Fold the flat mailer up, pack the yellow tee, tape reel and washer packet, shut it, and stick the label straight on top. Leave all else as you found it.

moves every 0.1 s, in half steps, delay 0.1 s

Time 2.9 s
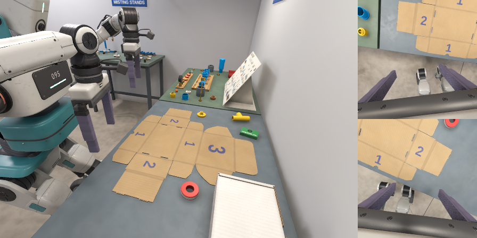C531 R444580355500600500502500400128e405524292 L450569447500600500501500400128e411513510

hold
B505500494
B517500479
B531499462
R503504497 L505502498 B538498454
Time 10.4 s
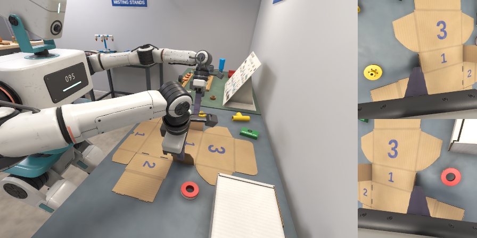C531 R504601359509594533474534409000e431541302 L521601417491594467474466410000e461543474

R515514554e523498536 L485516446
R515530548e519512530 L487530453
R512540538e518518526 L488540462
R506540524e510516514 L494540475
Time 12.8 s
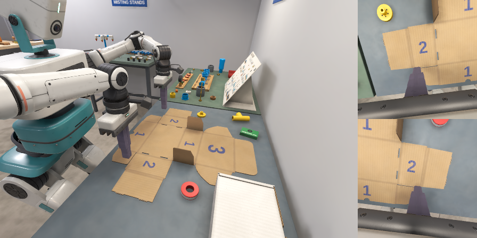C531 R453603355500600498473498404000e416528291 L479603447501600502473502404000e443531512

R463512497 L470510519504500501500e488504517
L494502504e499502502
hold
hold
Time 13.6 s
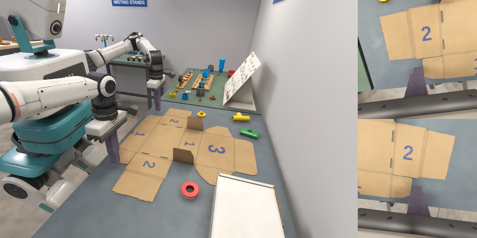C531 R448612356499600497473497404000e417531291 L475612449500600504473504404000e442534514

R499522502 L501522498
R502506507500500500500 L498504493
R504502512 L496502488
R504496512 L496496488
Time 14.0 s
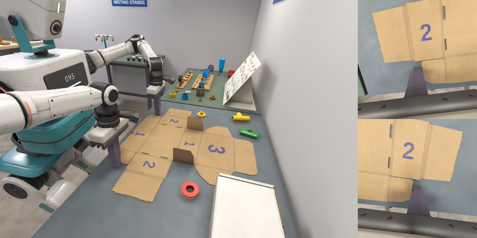C531 R448614357499600497473496404000e419532292 L475614448501600504473504404000e443535513

R502488507 L496488492
R501476504 L499476496
R502470507 L498470493
R505470510e499480508 L498470489
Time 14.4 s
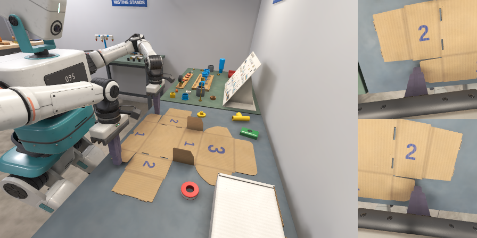C531 R448610358499600496473496404000e419530293 L474610447501600504473504404000e443533512

R506470513 L497470486
R507472517 L496470482
R505476517 L495476483
R500492500505500498500 L500492500493500502500e490496511
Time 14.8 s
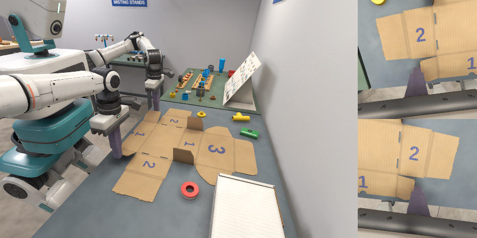C531 R449604360499600496473496404000e420527295 L473604444501600504473504404000e444530510

R494514481508500496500 L505514521491500501500
R492538474 L508538526
R495554479502500501500 L505556521497500501500
R498540489 L503540510
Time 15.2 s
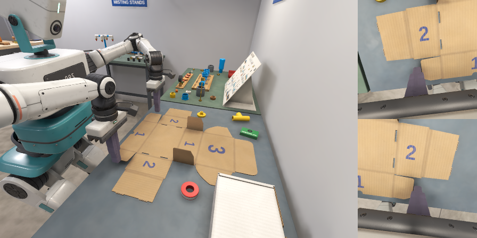C531 R448612356500600500473500404000e416532289 L475612449500600500473500404000e441535515

L501512503
L500500500
hold
L500500500
R502500507503500499500 L498498493
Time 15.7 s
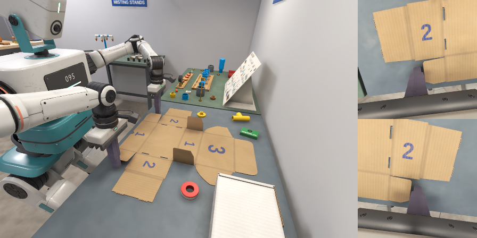C531 R448613355500600500473500404000e416533289 L475613449500600500473499404000e441536516

R505496515504500499500 L497496486497500501500
R505484517510500497500 L495486483489500502500
R505472517517500493500 L495472483481500506500
R506466524524500492500 L494464476476500506500
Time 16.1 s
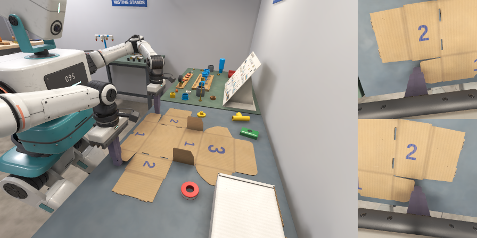C531 R449611358501600505473505404000e414533287 L474611446498600494473494404000e440536517

R510466531528500493500e468504476 L493464468474500508500
R512468545531500492500 L488470457469500508500
R515472554533500491500 L485474448467500509500
R516480555521500495500 L485480446478500507500e503500497
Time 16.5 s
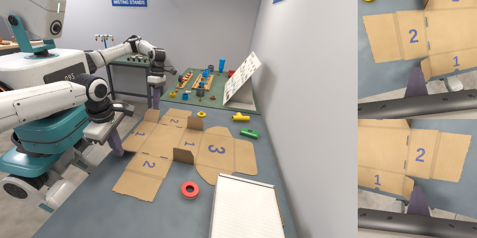C531 R451604366508596526474527407000e408535282 L472604439492596474474473407000e437539521

R516488555510500497500 L486488444490500503500e516486480
R516502557 L484502443
R515514554 L484514445
R513528547 L485530452
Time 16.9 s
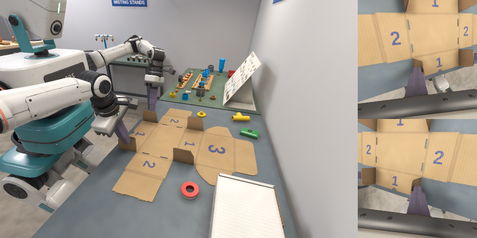C531 R454602378509594533474534409000e417534289 L469602427490594467474466410000e442536515

R512540538 L488538462
R508540524e524506521 L494540476
R504534512 L497534486
R502522505 L498524493
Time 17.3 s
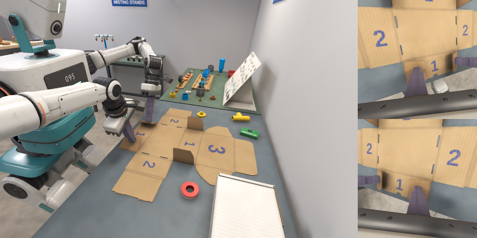C531 R457610385509594533474534410000e423535294 L466610420490594467474466410000e446539511

R499516502 L501516498
hold
R499504497 L501504503
R497480490 L503482510
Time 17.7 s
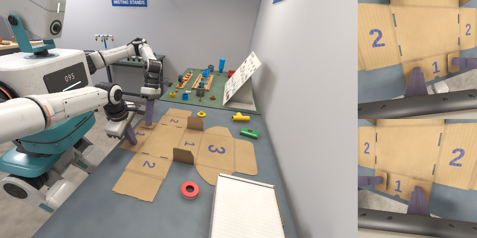C531 R457612385510594533474534410000e423536294 L466612419490594467474466410000e446539511

R493452478497500501500 L505452521503500499500
R489422460490500503500 L513422541510500497500e478460513
R484414445485500505500 L516414555517500495500
R488444462488500504500 L511442540
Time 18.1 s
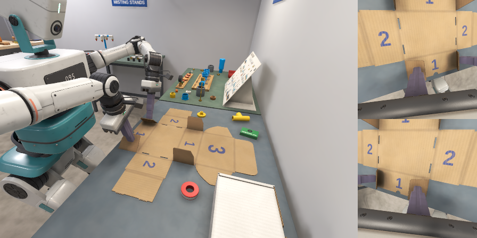C531 R455600379508595529474530408000e417530291 L468600426492595471474470408000e442532513

R497482486 L503480514504500499500
R501498498
hold
hold
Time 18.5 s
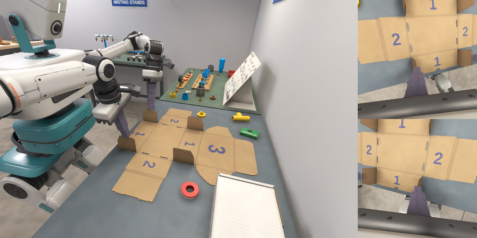C531 R454595375507597525473526407000e416529291 L469595429493597475474474407000e441531514

hold
hold
R529498519490500503535 L488502504503468510500
R556496539481500506540 L476502506504434518500
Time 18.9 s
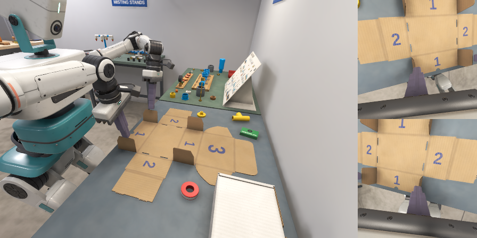C531 R454595376507597524473525407000e419527294 L469595429493597475477474406000e441531514

R565496549476500506540e570468606 L473502510503420522500e482488515
R565496544476500506540e559472608 L471502509505420523500e480486514
R564498542477500505540 L472500507505420523500e480488514
R560506539482500504540 L472502507505420523500e480490514
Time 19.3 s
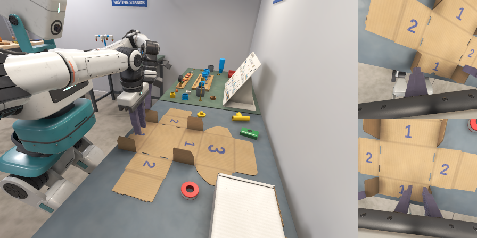C531 R469594386501600507473507404050e434522318 L463595431492596474537479410000e437529517

R551534529489500500540 L472502507505420523500e480490514
R541564517496500499540 L472506507505422523500
R538576512501500498528 L472530507505422523500
R536574511 L476554508505428521500
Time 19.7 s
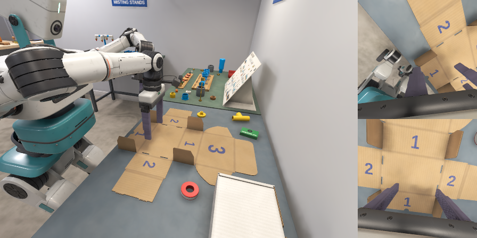C531 R479603391499600500473499404128e440529329 L457597432492596472585492447000e433528521

R521556506 L485552505503456514500
R506538500 L496534501501484504500
R501526498 L501516498
R500520500 L507504498
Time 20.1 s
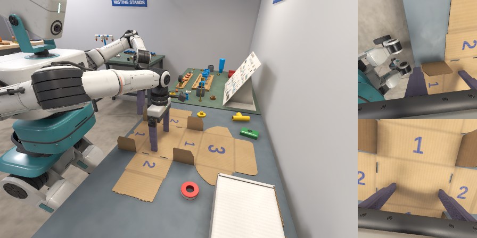C531 R483613392500600500473500404128e442534331 L454606433492596472596500473000e433530522

R500522500 L514498497e505490491
L517494495
L517488495
L517482495
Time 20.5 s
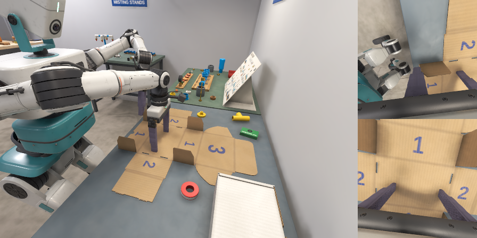C531 R483614392500600500473500404128e442533331 L456605433491596472596500472000e434529520

L522476493
L528470493
L535468491
L541468487
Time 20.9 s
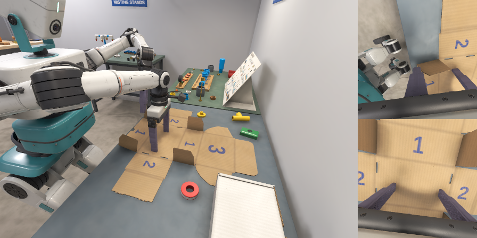C531 R484613392501600500472500404127e442534331 L459600432491596472596501472000e435527518

L548470485
L552478485
L561486484
L565490485501500498540e523490466
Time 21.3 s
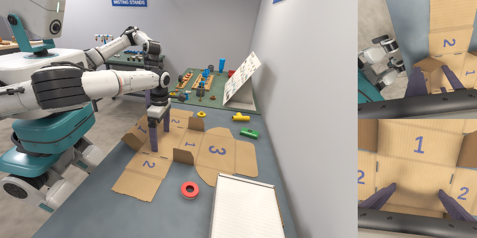C531 R484614392501600500472500404127e442534331 L468594429491595472596501472000e440525512

L558476487501500498540
L552462487499498496540
L564474481499498496540
L581498476499498496540
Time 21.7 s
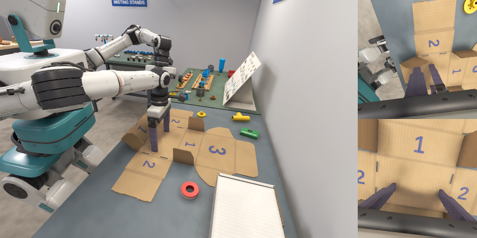C531 R484614392501600500472500404127e442534331 L480587425493596471596499473003e444523505

L590516473499498496540
L593518472499498496540e534512440
L593522472498498495537e534514436
L592524474498498495500
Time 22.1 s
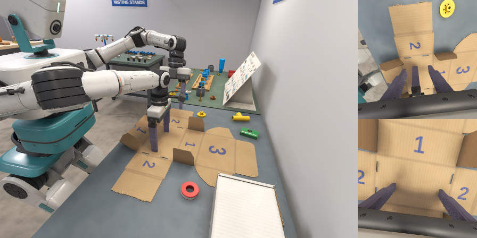C531 R484614392501600500472500404127e442534331 L500590419495596471596497474085e452526491

L592526474499498496500
L586530473500498494500
L562552482
L535572491
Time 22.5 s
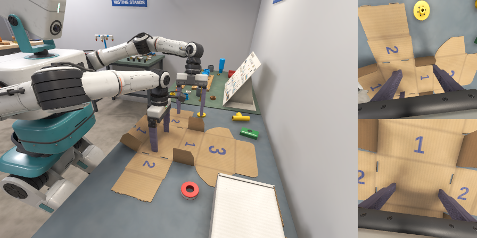C531 R484614392501600500472500404127e442534331 L518596414498595470597494475091e459534476

L516566497
L502546501
L490522505
L483502507
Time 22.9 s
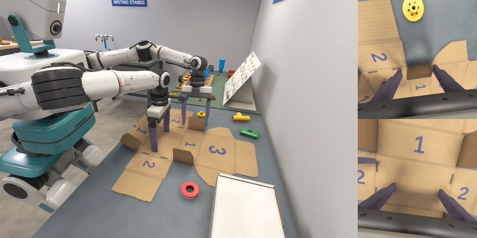C531 R484614392501600500472500404127e442534331 L520608413499595470597493475092e460538477

L480492508499504502500
L483484507499508502500
L484478509501512503500
L477474511501514503500
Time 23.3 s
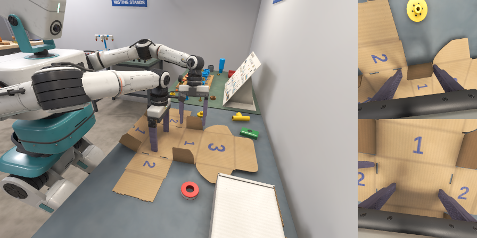C531 R483614393500600500473500404127e442534331 L518605415500595469596491472093e458536481

L469470514501520504500
L461466520501526504500
L458472523501530503500e486480527
L453478524500532500500
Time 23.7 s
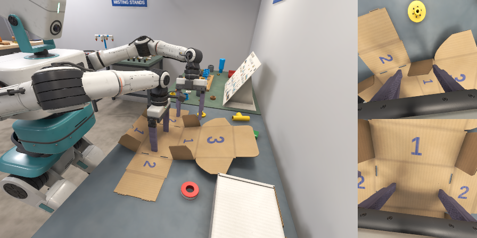C531 R483613393500600500473500404127e442534331 L512598418495595470590491458092e456532486

L449490524498524499500
L448502522497514497500
L463510514
L481514506
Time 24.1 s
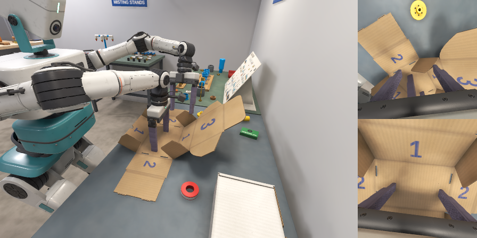C531 R483614393500600500473500404127e442534331 L503594422497595468583484446093e451530497

hold
hold
L513510494506490513500
L535506485508476518500
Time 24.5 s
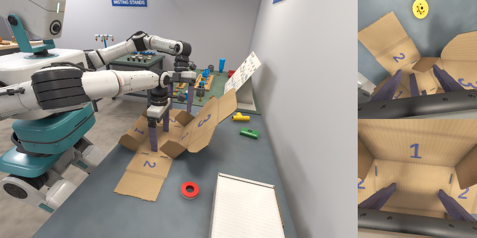C531 R483614393500600500473500404127e442534331 L503594422496595468583485447092e452530495

L546506478506474513500
L546508478504476506500
L544516484501478503500
L538526488500480500500
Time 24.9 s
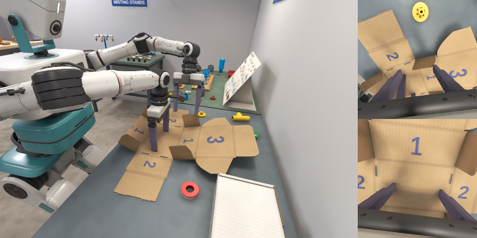C531 R483614393500600500473500404127e442534331 L512595418495595470593493463091e457532484

L524520494
hold
hold
hold
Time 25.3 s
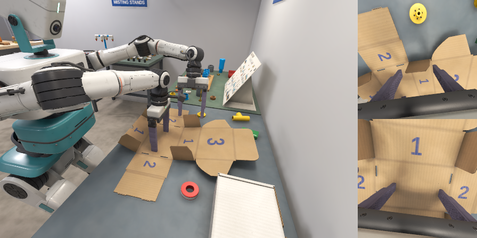C531 R483614393500600500473500404127e442534331 L516598417498595470595493469091e458533482

hold
hold
L504504499
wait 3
L505524498499492502500
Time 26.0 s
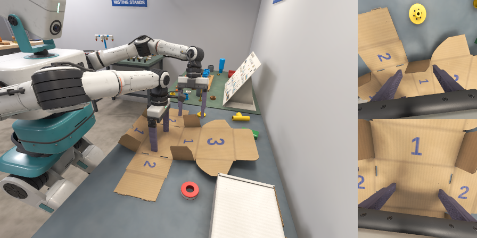C531 R483614393500600500473500404127e442534331 L516598417498595470595493469091e458533482

L508544496499486502500
L505540498502490501500e503506499
L501520498
L493506502
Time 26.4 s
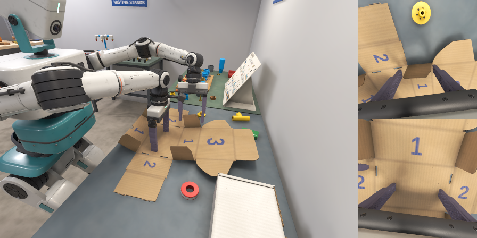C531 R483614393500600500473500404127e442534331 L517605416499595470597493476091e458535482

L485500505500502500500
L485490505500504500500
L483484507499508502500
L474476514499518502500
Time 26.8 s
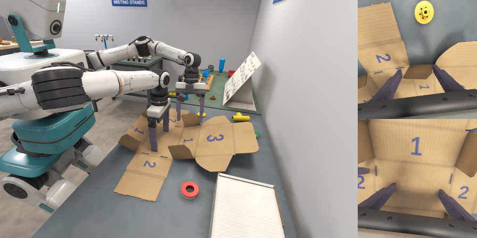C531 R483614393500600500473500404127e442534331 L514603417500595470596492474092e457533486

L464472519501526503500
L457476521501530503500
L452486521499530502500
L448496522500524500500
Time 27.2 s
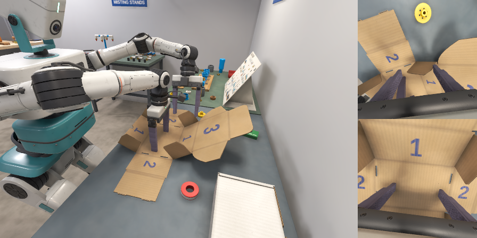C531 R483614393500600500473500404127e442534331 L507596421496595469590490457093e454531493

L446506519500514500500
L462512510499508502500
hold
hold
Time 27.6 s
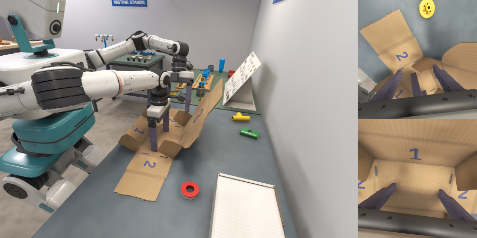C531 R483614393500600500473500404127e442534331 L499594424498594467585485450092e450530500

L495514502
L492514504
L481516506e494494504
L464518511503502503500
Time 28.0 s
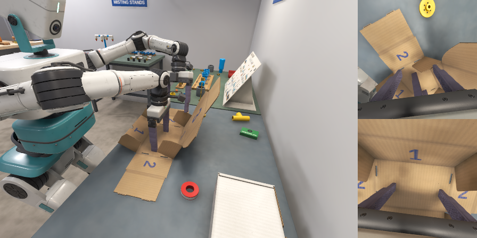C531 R483614393500600500473500404127e442534331 L499594424497594467585485449092e449529501

L455526514502504501500
R498516495500502500470 L457532514502504501500
R488482485 L471530511
R473442475499502502460 L489522507502502505500
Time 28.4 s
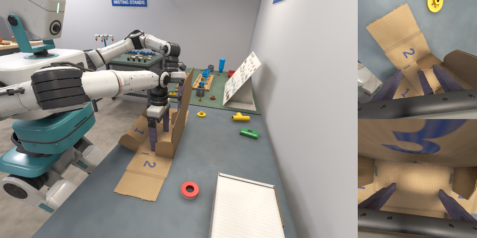C531 R483613392500600499473500404128e441533330 L490596426500594466583482448091e445530508

R456412480502502501460e469442461
R438418495503500499460
R435448534512496485460
R436476571522492474460
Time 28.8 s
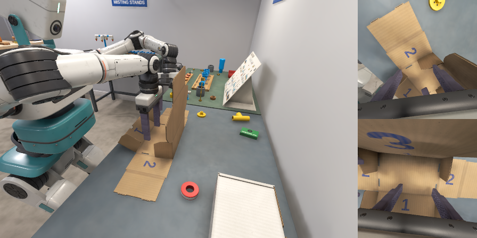C531 R472597390503600502473502404087e435522322 L490596426500594465583481447092e445530509

R439488587528490470460
R440492591529490468460
R440492591529490466462
R440496589529490468460
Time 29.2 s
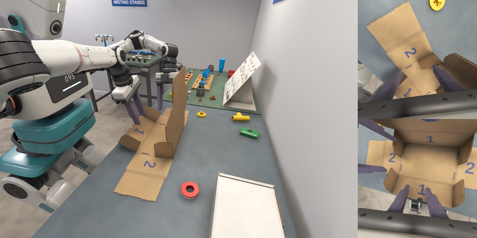C531 R458594409527594522483527405047e431516321 L490596426500594465583481447092e445530509

R456516582523490476460
R476540574518494485500
R498566565509498493467e533526569
R516576555503498497500e533538567
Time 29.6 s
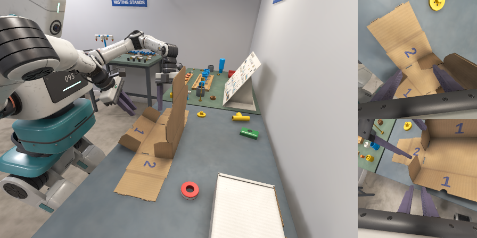C531 R450599426540583538495543410005e436517334 L490596426500594465583481447092e445530509

R532546529e521528531
R540504502
R542476490
R545468488
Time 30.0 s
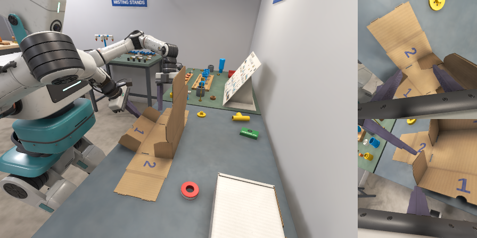C531 R456606431540583539496544410000e438520336 L490596426500594465583481447092e445530509

R549470488
R556476486
R557490484
R550506486
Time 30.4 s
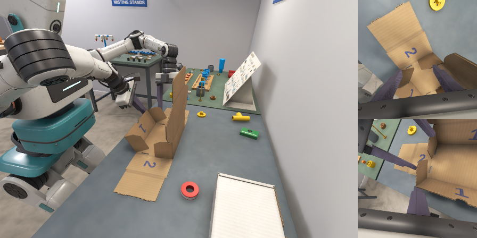C531 R465600429540583539496544410000e437520331 L490596426500594465583481448092e445530509

R531506492
R517502495
hold
hold
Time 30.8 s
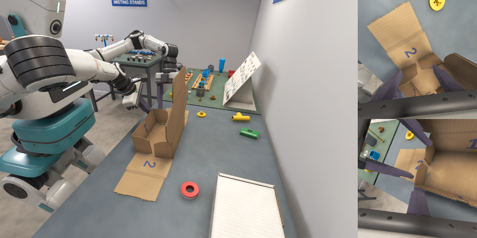C531 R470601428540583539496544410000e437521331 L490596426500594465583481448092e445530509

R512502496 L500512500512496519488
R515506495 L503508497519492530500
R515506495 L501508496521492531500
R512504496 L495510496518488528500
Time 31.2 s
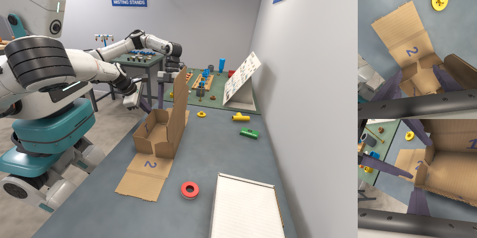C531 R471602428540583539496544410000e438522330 L491595425490595471586494450091e449528500

L491514490510466520500
R508502496 L481518487505448515500
L484522492503462503500
L487524500503486497494
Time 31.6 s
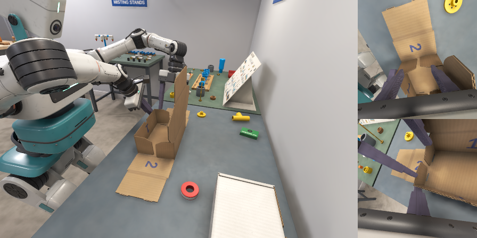C531 R471602428540583539496544410000e438522330 L491594422491595471597501474080e449526500

L490526503503498499500
R500498494 L491526501
R472488477497502501500
R445478457494502504500 L496526501502500501500
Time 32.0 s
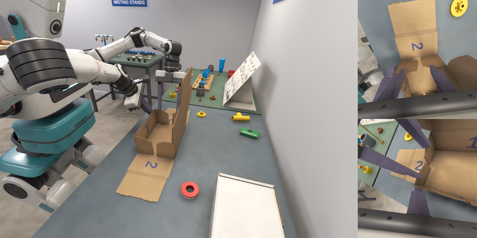C531 R471602426540583539496544410000e437521329 L490594422493595471597500477075e448525500

R446472432490502511500e464466451 L496526501
R462472410486504516500e459472436 Le498498499
R471474398483504517500e457484429
R473476397483504517500e459494430
